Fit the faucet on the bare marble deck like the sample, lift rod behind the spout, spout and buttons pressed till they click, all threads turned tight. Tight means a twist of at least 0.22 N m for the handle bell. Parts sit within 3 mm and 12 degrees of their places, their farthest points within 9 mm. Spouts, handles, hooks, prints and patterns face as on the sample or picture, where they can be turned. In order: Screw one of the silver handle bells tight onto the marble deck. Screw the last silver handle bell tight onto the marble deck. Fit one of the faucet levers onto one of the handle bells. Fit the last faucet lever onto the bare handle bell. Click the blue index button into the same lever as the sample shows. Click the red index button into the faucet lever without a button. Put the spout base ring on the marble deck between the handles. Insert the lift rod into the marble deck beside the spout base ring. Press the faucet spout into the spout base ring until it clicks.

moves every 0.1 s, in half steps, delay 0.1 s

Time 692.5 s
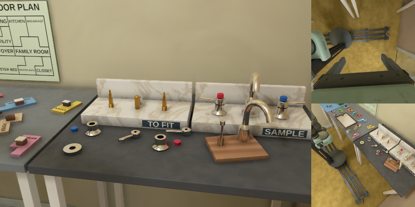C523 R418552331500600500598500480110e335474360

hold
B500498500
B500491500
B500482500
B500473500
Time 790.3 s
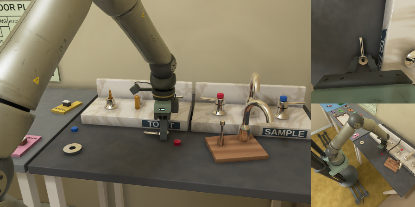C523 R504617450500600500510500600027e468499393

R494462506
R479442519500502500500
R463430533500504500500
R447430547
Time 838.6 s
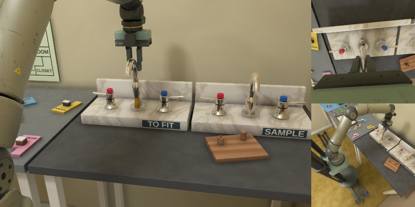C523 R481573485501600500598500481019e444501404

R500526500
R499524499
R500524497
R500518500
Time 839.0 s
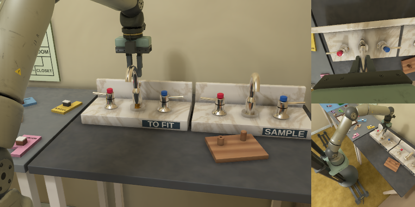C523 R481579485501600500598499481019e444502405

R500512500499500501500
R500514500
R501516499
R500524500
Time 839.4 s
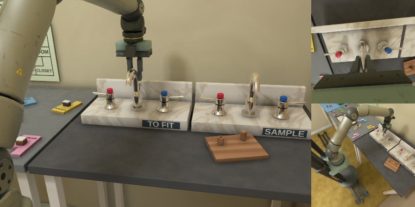C523 R481582485500600500598500481019e444503406

R500532500
R500538500
R500546500
hold
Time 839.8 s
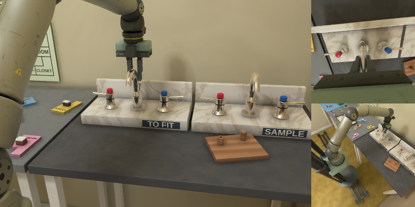C523 R481582486500600501598500481019e444503406

hold
R501534499
R501520499
R500508497
R499496499
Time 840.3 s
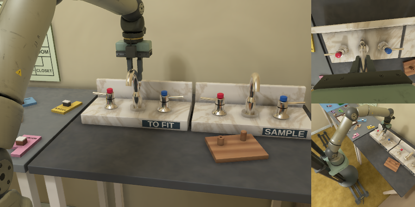C523 R481582486500600500598500481019e444503406

R500494497
hold
hold
R501496499
R501500499499500501512
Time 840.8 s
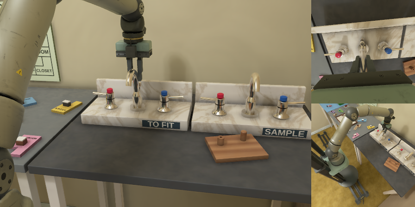C523 R481582486500600500598500481019e444502405

hold
hold
R497502500
hold
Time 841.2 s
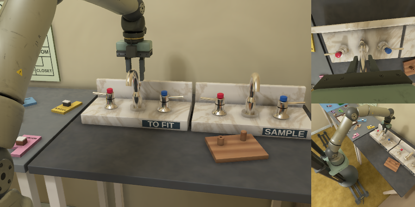C523 R482582485500600500598500481031e445502405

hold
hold
R500482500
R500458500
R501436499501500499500
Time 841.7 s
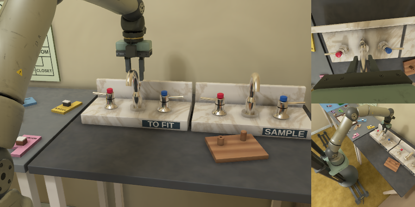C523 R481580485499600500598500481031e444502405

R500422500
R499414499
R498416490
R493424466
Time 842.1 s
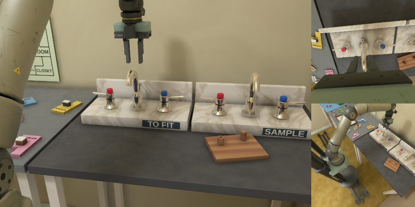C523 R481567485500600501598500481031e445499402

R489434439
R485450423
R482464420
R486476434
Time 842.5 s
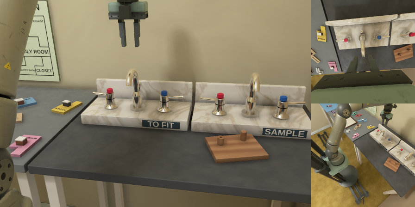C523 R479550474500600501598500481031e442489391

R490484458
R497492480
hold
hold
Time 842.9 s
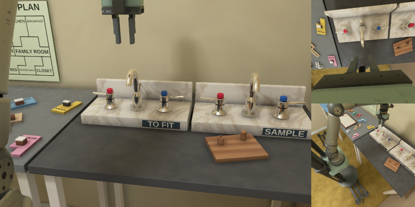C523 R477546464500600501598500481031e439483381

hold
hold
hold
hold
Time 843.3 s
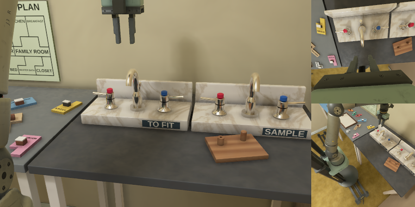C523 R477546463500600500598500481031e439483381

hold
hold
hold
hold
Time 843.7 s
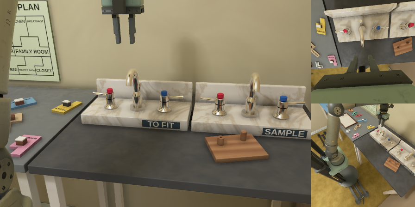C523 R477546463500600500598500481031e439483381

hold
hold
hold
hold
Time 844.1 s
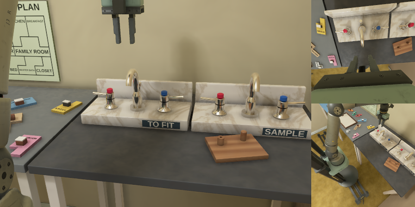C523 R477546463500600500598500481031e439483381

done
